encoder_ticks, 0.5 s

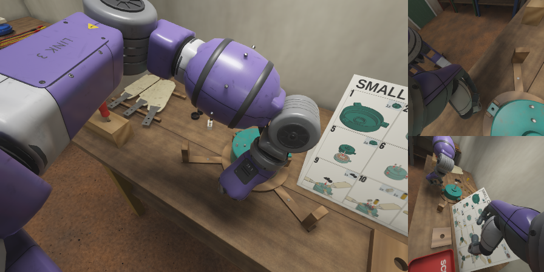R joints 101 75 -42 99 108 -89 -26, 463 -332 322, 0 0 -100, 61 79 0, 16, tips 17 25 106, 17 69 108, 6 44 74, -10 40 66. L joints 122 27 -110 112 96 -88 -119, 406 100 74, 38 0 -93, 84 -42 34, 0, tips 17 -36 106, 19 -57 108, 7 -43 68, -10 -41 61. Torso joints 410. Base. Head 32 47. Camera 161 43 490, 58 36 -73, 53 -85 0
3200,2899,1565,3169,3277,1040,1757,16,17,25,106,17,69,108,6,44,74,-10,40,66,3430,2360,795,3320,3146,1052,690,0,17,-36,106,19,-57,108,7,-43,68,-10,-41,61,410,0,0,2048,2415,2582

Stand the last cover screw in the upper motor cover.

3199,2900,1565,3170,3277,1041,1757,16,17,25,106,17,69,108,6,43,74,-10,40,66,3395,2522,846,3415,3097,1245,968,0,18,-38,105,19,-55,107,6,-43,69,-10,-41,61,411,0,0,2048,2415,2582
